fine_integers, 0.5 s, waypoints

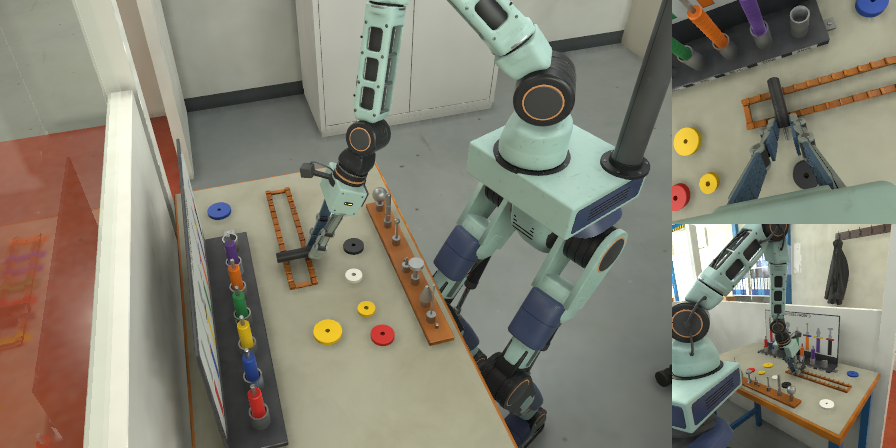R 435 -190 43, 40 -14 -91, -35 -94 -1, 20. Base. Camera 891 630 946, -39 -63 -67, -83 56 -4
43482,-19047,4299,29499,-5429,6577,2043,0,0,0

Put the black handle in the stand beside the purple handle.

45850,-21647,9364,30699,-13763,4860,0,-10,-5,0
